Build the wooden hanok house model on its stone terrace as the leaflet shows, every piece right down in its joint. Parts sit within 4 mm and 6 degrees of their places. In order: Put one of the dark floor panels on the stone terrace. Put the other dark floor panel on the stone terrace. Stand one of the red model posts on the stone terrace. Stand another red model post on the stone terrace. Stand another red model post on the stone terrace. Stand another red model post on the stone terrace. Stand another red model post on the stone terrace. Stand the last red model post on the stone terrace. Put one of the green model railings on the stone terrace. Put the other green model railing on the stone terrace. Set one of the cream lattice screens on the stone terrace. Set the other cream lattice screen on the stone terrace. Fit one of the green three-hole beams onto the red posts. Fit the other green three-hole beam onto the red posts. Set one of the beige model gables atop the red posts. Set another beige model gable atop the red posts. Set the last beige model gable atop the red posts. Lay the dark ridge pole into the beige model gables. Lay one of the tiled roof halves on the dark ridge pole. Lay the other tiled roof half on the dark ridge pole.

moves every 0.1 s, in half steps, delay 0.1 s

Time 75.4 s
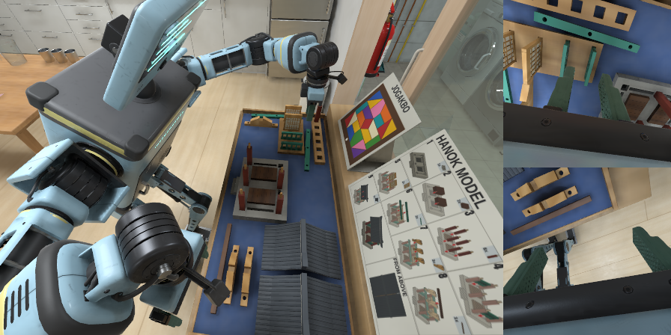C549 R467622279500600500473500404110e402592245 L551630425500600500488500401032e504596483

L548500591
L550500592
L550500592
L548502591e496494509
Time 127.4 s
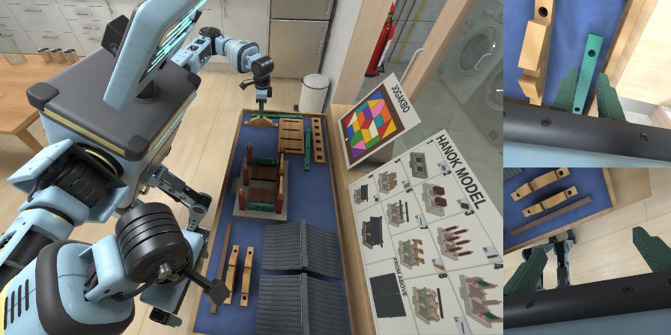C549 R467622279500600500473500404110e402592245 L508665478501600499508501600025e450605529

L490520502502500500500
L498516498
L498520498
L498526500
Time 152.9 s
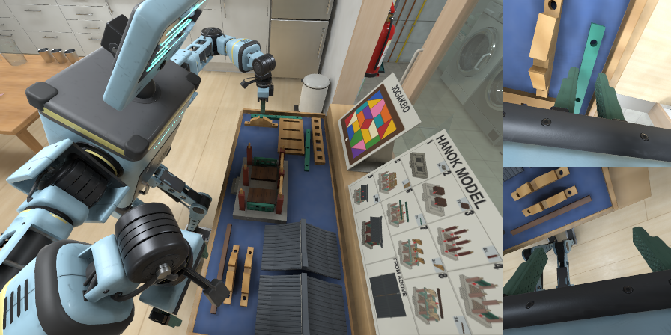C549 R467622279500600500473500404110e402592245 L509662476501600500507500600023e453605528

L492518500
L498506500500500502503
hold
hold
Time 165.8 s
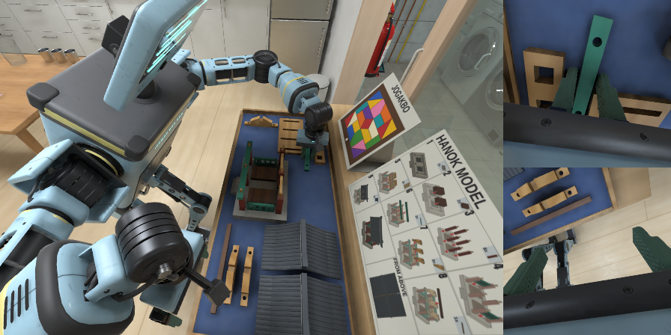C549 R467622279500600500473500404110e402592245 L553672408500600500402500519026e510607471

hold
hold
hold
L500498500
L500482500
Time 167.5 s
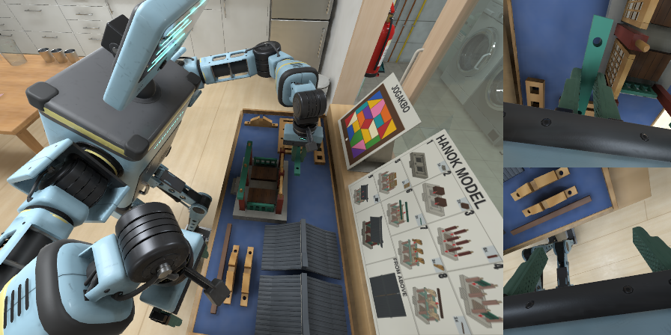C549 R467622279500600500473500404110e402592245 L534641378501600500401501515017e512591451

L450454422e490474429
L451472426e489484433
L459490435498498500500e489488443
L476512460e496504466
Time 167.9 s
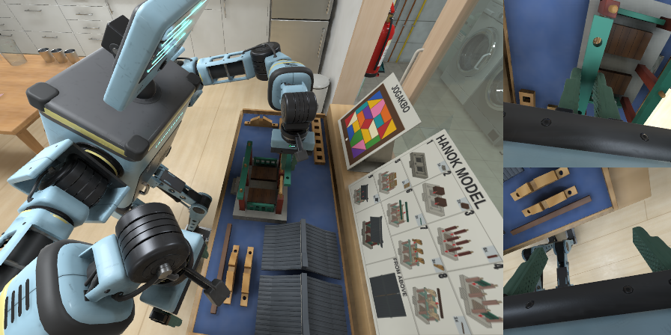C549 R467622279500600500473500404110e402591245 L523632361501600501401501513017e510586436

L491528485e501512485
L498522498e502508500
L500508500500500500500e500502502
Le500500500
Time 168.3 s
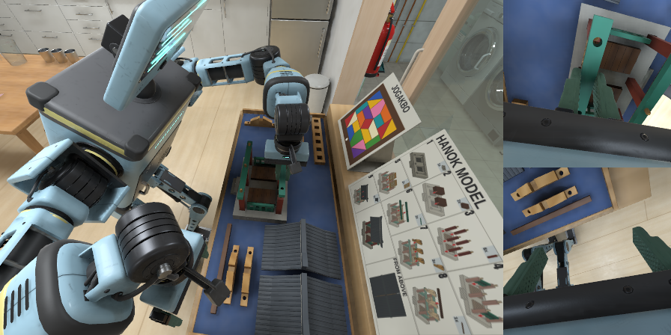C549 R467622279500600500473500404110e402591245 L520636356500600500401500512017e509587432

hold
hold
L500504500
L500508500
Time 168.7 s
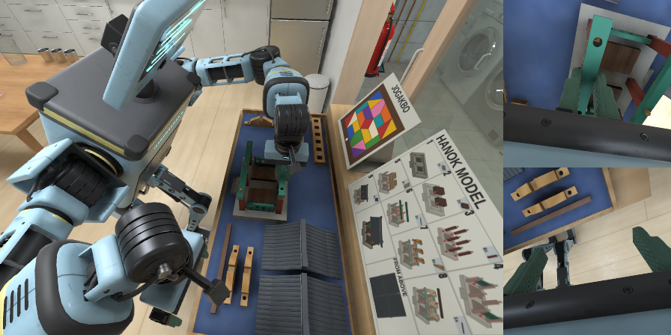C549 R467622279500600500473500404110e402591245 L520636356500600500401500512017e509587432

L500510500
L500510500
L500508500
L500506500
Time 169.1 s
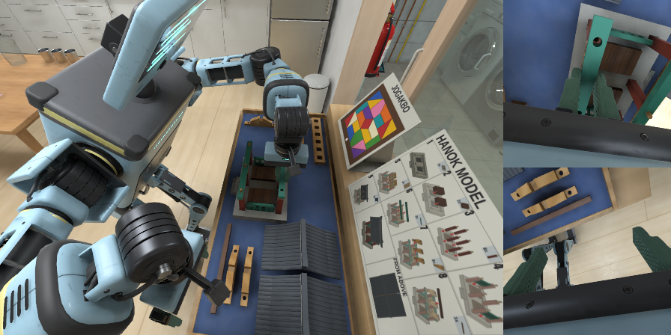C549 R467622279500600500473500404110e402591245 L520638355500600500401500512017e509588432

L500506500
L500508500
L500510500
L500510500
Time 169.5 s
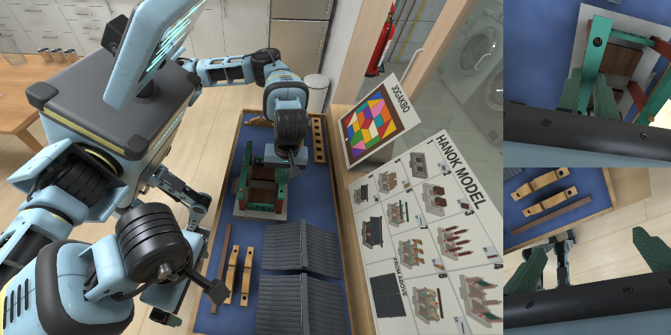C549 R467622279500600500473500404110e402591245 L520639355500600500401500512017e510589432

L500510500
L500510500
L500512500
L500512500
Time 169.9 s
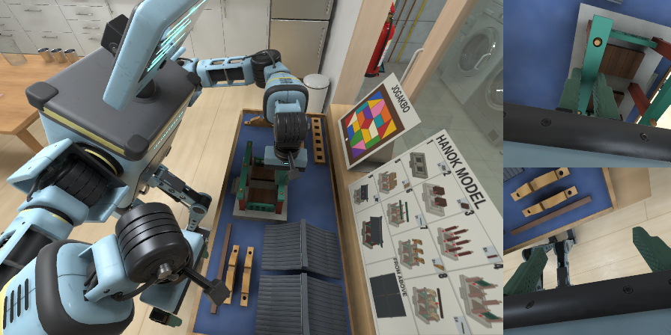C549 R467622279500600500473500404110e402591245 L520641355500600500401500512017e510590432

L500510502
L500508502
L500506500
hold
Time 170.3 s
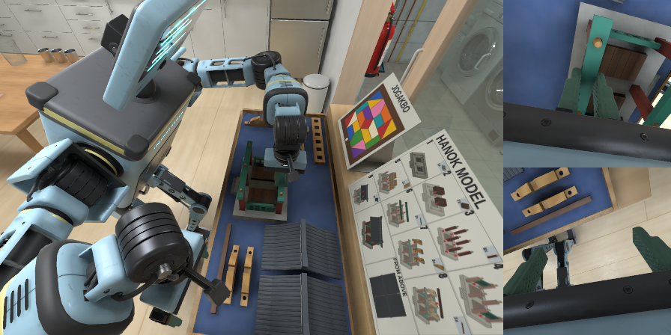C549 R467622279500600500473500404110e402591245 L520644356500600500401500512017e510592432

hold
L500502500500500502512
hold
L500500500
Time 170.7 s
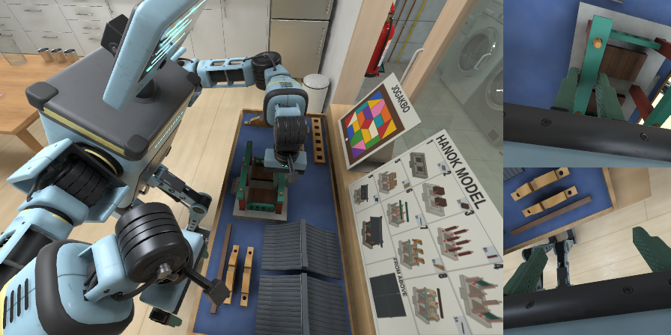C549 R467622279500600500473500404110e402591245 L520644356500600500401500512029e510592432

hold
L500486500
L500466500
L500446512500496498500
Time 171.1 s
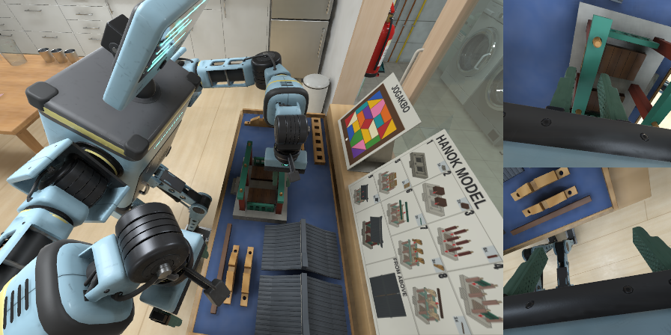C549 R467622279500600500473500404110e402591245 L520642356500600500401500512029e510591432

L496436531500488500500
L494446554500478500500e500466551
L492480573500470500500e503482571
L492504585500464500500e504496585
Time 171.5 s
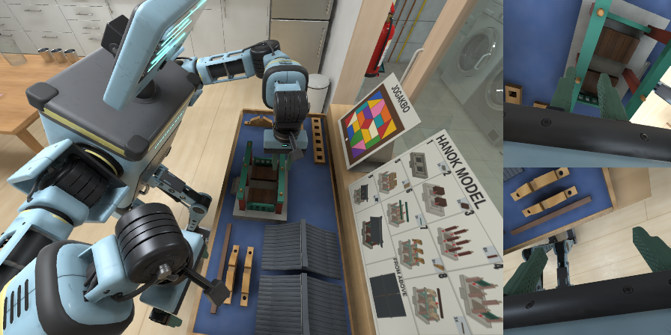C549 R467622279500600500473500404110e402591245 L519631364501600500400501501029e510585438

L490514587500462502500e501502587
L490516585502464502500e496504584
L490516585502464500500e492508585
L490514585500464500500e486508588
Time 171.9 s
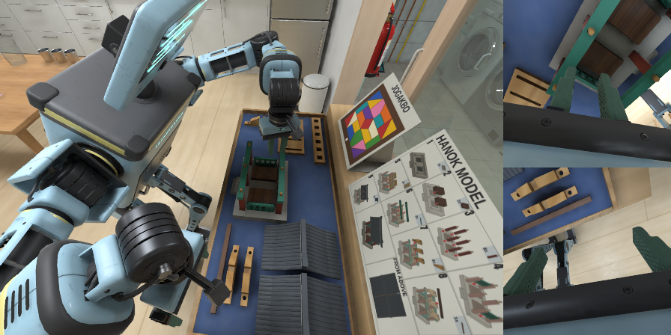C549 R467622279500600500473500404110e402592245 L517634383500600500404500474029e510585457

L490516587500464502500e481506583
L490516587500464502503
L490514585500464500500
L490514585502464500500
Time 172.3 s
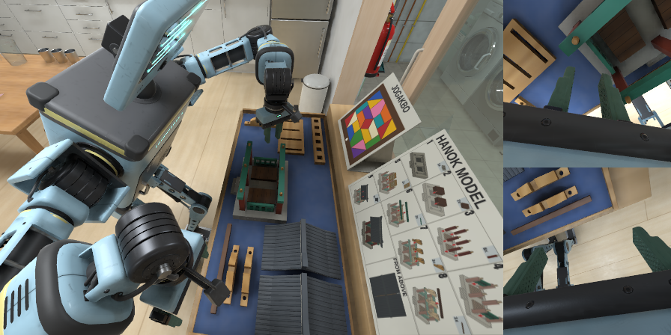C549 R467622279500600500473500404110e402592245 L515637401500600500414500448032e506587476

L490514585502464500500
L490516585500464500500
L490516587500464502500e450512579
L490516587500462502500
